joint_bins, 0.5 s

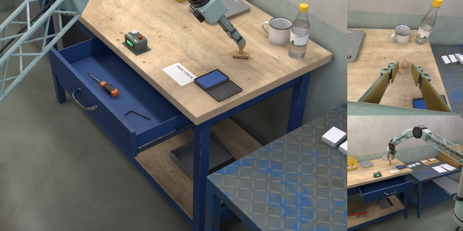R joints -19 66 54 147 -32 53, 1211 301 255, 58 -11 -81, -18 -98 0, 48. Torso joints 221. Camera 18 -1066 1399, 42 63 -65, 83 -56 -1

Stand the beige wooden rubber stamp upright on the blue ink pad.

130 142 109 135 124 119 70 128
